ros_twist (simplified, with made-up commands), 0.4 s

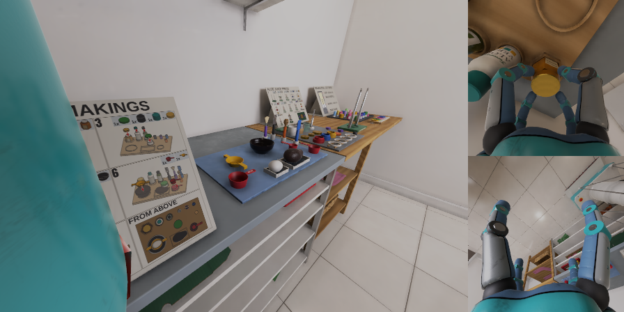R 410 -389 352, 0 0 -100, 1 100 0, 126, tips 0 -73 123, 72 0 123, 0 72 123, -72 0 123. L -54 770 89, 0 0 -100, -15 -99 0, 52, tips 0 33 123, 33 0 123, 0 -33 123, -33 0 123. Base. Head 50 25. Camera 136 70 291, 58 69 -42, 76 -64 0

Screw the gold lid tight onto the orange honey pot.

right_twist: {linear: {x: 0.000, y: 0.000, z: 0.000}, angular: {x: 0.00, y: 0.00, z: 0.00}}
right_gripper: {position: 0.126}
right_thumb: {thumb_x: 0.000, thumb_y: 0.000, thumb_z: 0.000}
right_index: {index_x: 0.000, index_y: 0.000, index_z: 0.000}
right_middle: {middle_x: 0.000, middle_y: 0.000, middle_z: 0.000}
right_ring: {ring_x: 0.000, ring_y: 0.000, ring_z: 0.000}
left_twist: {linear: {x: -0.001, y: 0.000, z: 0.000}, angular: {x: 0.00, y: 0.00, z: -0.03}}
left_gripper: {position: 0.034}
left_thumb: {thumb_x: 0.000, thumb_y: -0.026, thumb_z: -0.005}
left_index: {index_x: -0.029, index_y: 0.000, index_z: -0.007}
left_middle: {middle_x: 0.000, middle_y: 0.034, middle_z: -0.007}
left_ring: {ring_x: 0.031, ring_y: 0.000, ring_z: -0.007}
cmd_vel: {linear: {x: 0.000, y: 0.000}, angular: {z: 0.000}}
head: {pan: 0.00, tilt: 0.00}
